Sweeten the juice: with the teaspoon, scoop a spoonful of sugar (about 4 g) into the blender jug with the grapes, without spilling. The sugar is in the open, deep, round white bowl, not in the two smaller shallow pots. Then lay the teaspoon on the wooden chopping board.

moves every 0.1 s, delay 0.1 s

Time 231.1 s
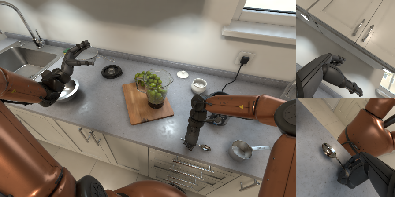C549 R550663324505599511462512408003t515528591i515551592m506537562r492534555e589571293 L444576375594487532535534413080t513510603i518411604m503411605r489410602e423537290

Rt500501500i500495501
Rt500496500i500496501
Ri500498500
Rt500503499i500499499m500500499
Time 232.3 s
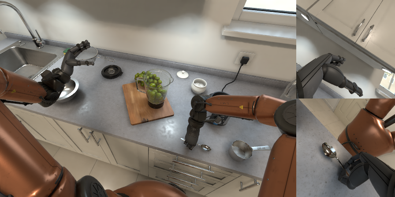C549 R550664324505599511462512408000t515529590i516544591m506537557r492534551e589571293 L444576375594487532535534413080t513510603i518411604m503411605r489410602e423537290

Rm500500498r500500498
hold
hold
Rt501507497i501494497m500501499r500501499
Rt501511495i502491495
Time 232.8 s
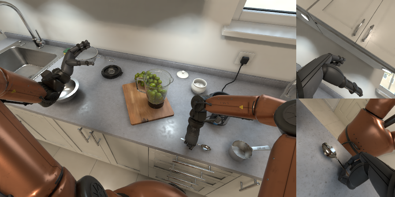C549 R550664324505599511462512408000t515529590i516544591m506537554r492534549e589571293 L444576375594487532535534413080t513510603i518411604m503411605r489410602e423537290

Ri502491494m500501499r500501499
Rt501511495i502491494r500501499
hold
hold
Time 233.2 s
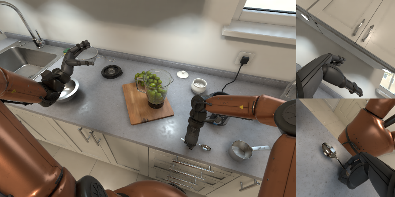C549 R550664324505599511462512408000t514530590i516544590m506538553r492535548e589571293 L444576375594487532535534413080t513510603i518411604m503411605r489410602e423537290

R500499500t501506498i501495498
R500497500t500498501i499502501
R500497500502500499500t500495501i499504501
R500498499504500499500t500493501i499505500
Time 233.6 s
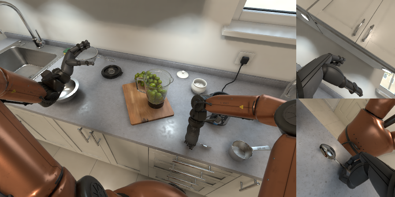C549 R550663324505599511462512408000t514531590i516543591m506538553r492536548e589570293 L444576375594487532535534413080t513510603i518411604m503411605r489410602e423537290

R501498499t500490500i499511500m500500502r500499502
R502499499t500495501m500499505r500499504
R503500498i499507501m499500505r500498505
R503500498m499500505r500499505
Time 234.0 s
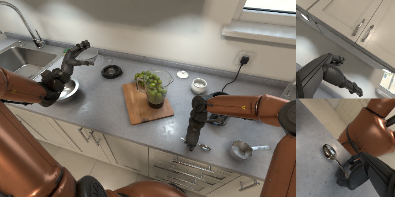C549 R551663324506599515462516409010t514523590i515554591m506537556r492535550e589569292 L444576375594487532535534413080t513510603i518411604m503411605r489410602e423537290

Rm500500504r500499504
R500501500m500499504r500500503
R500501500m500500502
Rm500500501
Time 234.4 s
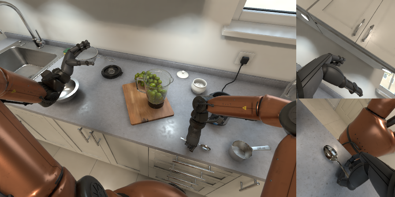C549 R551663324506599515462516409010t514523591i515555591m505537561r492533555e590569292 L444576375594487532535534413080t513510603i518411604m503411605r489410602e423537290

Rm500500501
hold
Rt500505500i500496501
hold
R500501500i501495500
Ri501495500
Ri501495500
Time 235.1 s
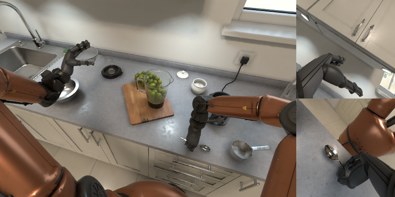C549 R551663324506599514462515409004t514528591i515551592m505537562r492534555e590569292 L444576375594487532535534413080t513510603i518411604m503411605r489410602e423537290

R500500500t500501499i500495500
Rt500496500i500495500
Ri500495500
Rt501502499i500499499m500500499
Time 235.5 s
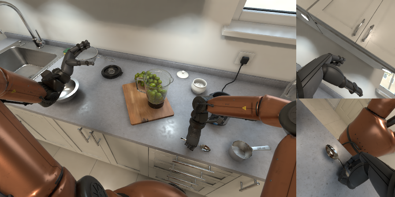C549 R551663324506599514462516409001t514528590i516546592m505537562r492534555e590569292 L444576375594487532535534413080t513510603i518411604m503411605r489410602e423537290

R500500500t501507498i501497498m500500497r500500498
R500501500t501508497i501498497
Ri501496498m500500497r500500497
Rt500504499m500500497
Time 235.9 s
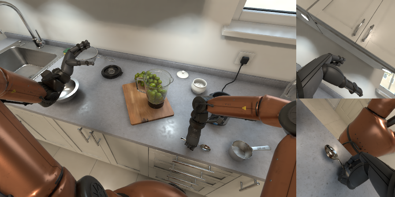C549 R551664324506599514462516409000t515529590i516544591m505537560r492534554e590569292 L444576375594487532535534413080t513510603i518411604m503411605r489410602e423537290

R500501499r500500498
Rm500500497r500500498
Rr500500498
R501500500
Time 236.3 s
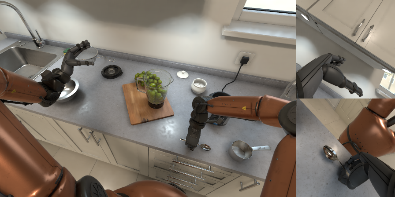C549 R551664324506599515462516409000t514529590i516544591m505537557r492534552e590569292 L444576375594487532535534413080t513510603i518411604m503411605r489410602e423537290

Rt501505498m500500498r500500498
R500501500
R500501500
Rm500501498r500501498
